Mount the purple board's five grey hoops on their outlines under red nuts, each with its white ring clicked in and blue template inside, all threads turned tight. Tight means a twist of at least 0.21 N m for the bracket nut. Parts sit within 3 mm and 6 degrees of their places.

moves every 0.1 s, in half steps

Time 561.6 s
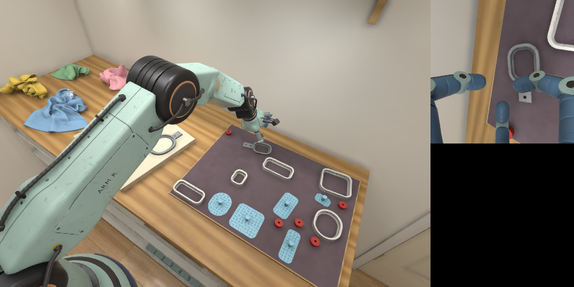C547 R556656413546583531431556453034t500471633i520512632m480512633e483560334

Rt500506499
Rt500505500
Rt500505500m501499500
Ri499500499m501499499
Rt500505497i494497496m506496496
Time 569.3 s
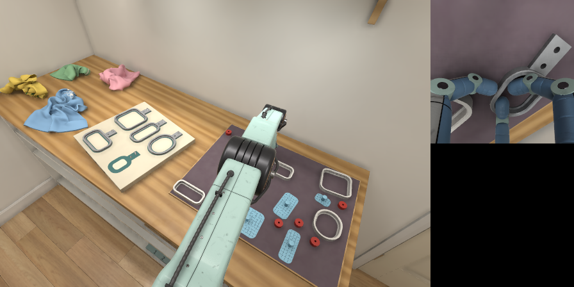C547 R561681405506598521526478594015t500485632i514508632m486508633e524593317

Rt500504500i496497500m504497500
Rt500504500i496497500m504497500
Rt500499500i496498500m505497500
Ri495497500
Ri495497499m505497499
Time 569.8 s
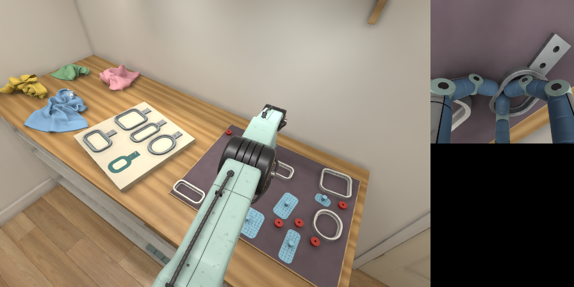C547 R561681406506597522526478594007t500485632i509505633m491505633e524593317

Ri495497499m505497499
Rt500503499i496497497m504497497
Rt500510494i488492489m512492489
Rt500516488i481488479m519488479
Rt500518486i478487476m522487476
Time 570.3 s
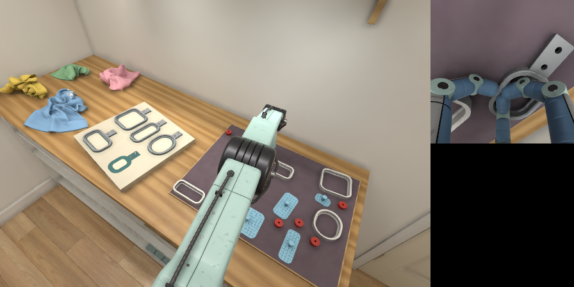C547 R561681406506597522526478594003t500486632i505505632m495505632e524593317

Rt500518487i479487478m521487478
hold
hold
R500484500
R498464501
R494434502500504500500
